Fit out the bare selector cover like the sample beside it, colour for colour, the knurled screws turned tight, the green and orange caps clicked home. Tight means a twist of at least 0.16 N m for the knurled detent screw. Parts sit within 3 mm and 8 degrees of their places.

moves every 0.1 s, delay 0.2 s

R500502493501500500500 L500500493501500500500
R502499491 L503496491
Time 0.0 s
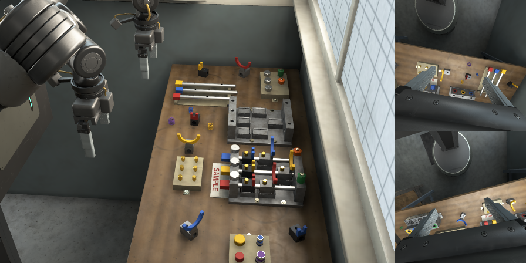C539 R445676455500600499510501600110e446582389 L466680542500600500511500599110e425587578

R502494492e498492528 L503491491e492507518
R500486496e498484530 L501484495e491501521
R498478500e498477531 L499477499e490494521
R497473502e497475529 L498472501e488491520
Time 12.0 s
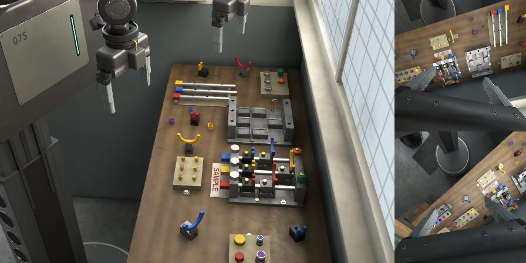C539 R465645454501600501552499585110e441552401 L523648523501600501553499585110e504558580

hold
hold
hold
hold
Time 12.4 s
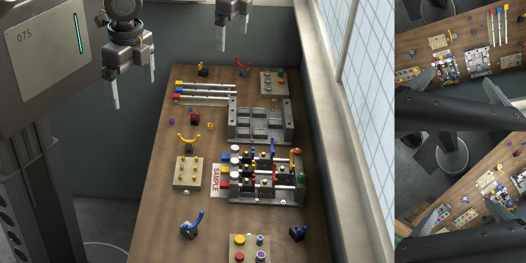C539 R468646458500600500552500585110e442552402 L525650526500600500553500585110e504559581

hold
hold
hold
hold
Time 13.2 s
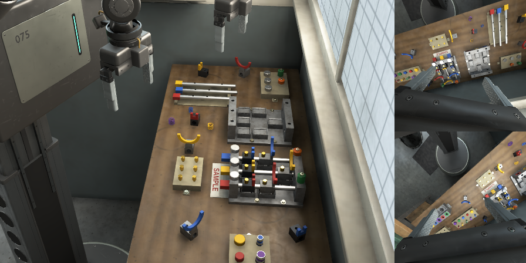C539 R467646456500600500552500585110e442552402 L524649525500600500553500585110e504559581

hold
hold
L500501499499500500500
L500503497498500500500
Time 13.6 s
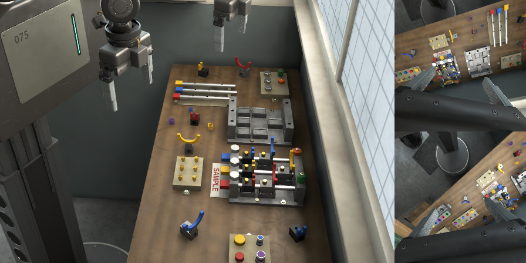C539 R467645456500600500552500585110e442552402 L524649525500600500553500585110e504559581

L501505496497500500500e500503504
L502508496495500500500e499503505
L503510495493500500500e499505508
L504512493491500499500e499508511
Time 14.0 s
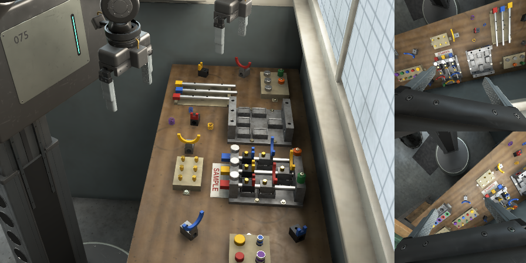C539 R467646456500600500552500585110e442552402 L524651524500600497553502585110e504560582

L504514490489499499500e499510512
L504515488488498499500e499512513
L505516486486497499500e499514515
L506516485485496498500e499517517
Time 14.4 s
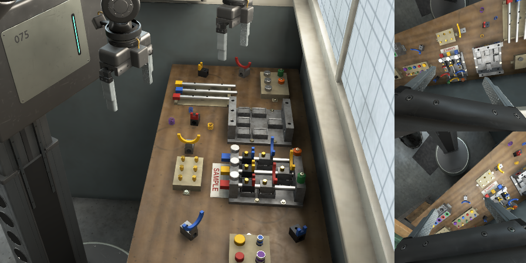C539 R467645456500600500552500585110e442552402 L526656521501599484552513584110e503563585

L506516484483495498500e498518519
L507515483481494498500e498520520
L508513483480492498500e497522521
L510511483479489497500e497525521
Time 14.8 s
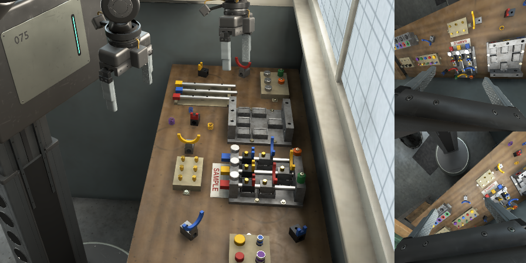C539 R467646456500600500552500585110e442552402 L528663515505593463548530583110e503569591

L511510484478486497500e497527521
L513508486478484498500e497529520
L515506490478482498500e496531520
L518505495478479498500e495533520
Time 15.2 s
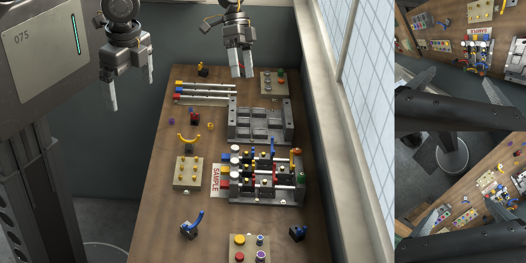C539 R467645456500600500552500585110e442552402 L533667508517578440536552577110e502578599

L520506501478475499500e496534518
L521508509479472500500e496537516
L521511517481470501500
L520516526483467504500
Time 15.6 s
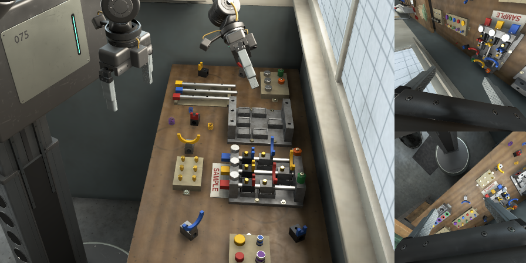C539 R467645456500600500552500585110e442552402 L540670507540557428515573566110e500591606

L517522535485465506500
L511530542488464508500
L500538528493475508500
L490540494500496505500
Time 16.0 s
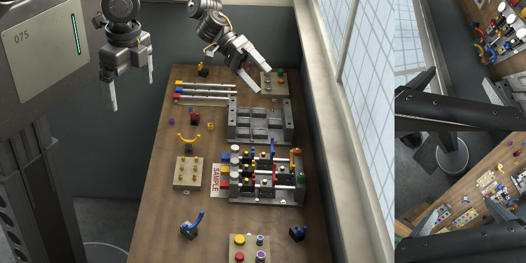C539 R467645456500600500552500585110e442552402 L548677519568544441484587547110e498606611

L483536461504516500500e500552496
L479531444506525497500e509544488
L475528436506529497500
L471526434507532496500
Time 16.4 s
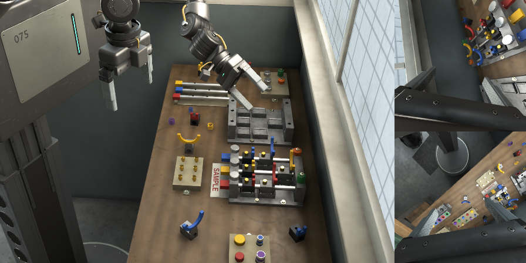C539 R467645456500600500552500585110e442552402 L544692515566548442479586547110e497626612

L469523435507533496500e522531471
L468518441507533495500e525523467
L467515444508533493500e528517463
L466515450509534493500e529512460
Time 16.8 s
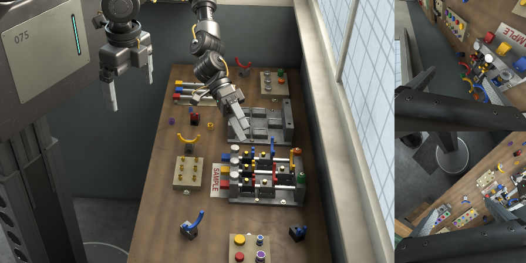C539 R467645456500600500552500585110e442552402 L533702489540551424507581558110e504642603

L468513456509533492500e530506457
L470512464510533492500e529501456
L473510471511532491500e528495455
L479508479512531490500e527488454
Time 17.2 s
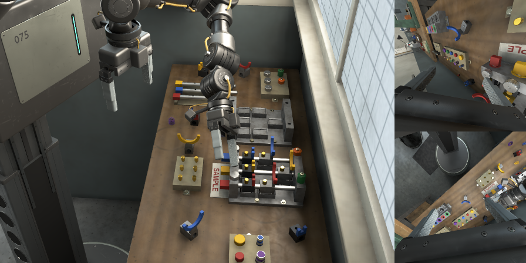C539 R467646456500600500552500585110e442552402 L522707471513557419538573557110e516647587

L484507486513529490500e526482455
L490506492514527489500e523480456
L496504497514526489500e520477457
L502501502515524489500e518471459
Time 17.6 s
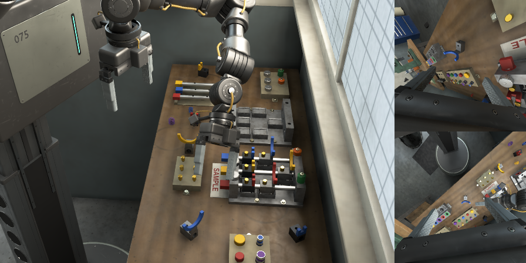C539 R467646456500600500552500585110e442552402 L513711460486572432572555542110e528644569

L507498506515522489500
L511495509515519489500e511470464
L515493511515517490500e509466466
L518492513515514490500e507466467
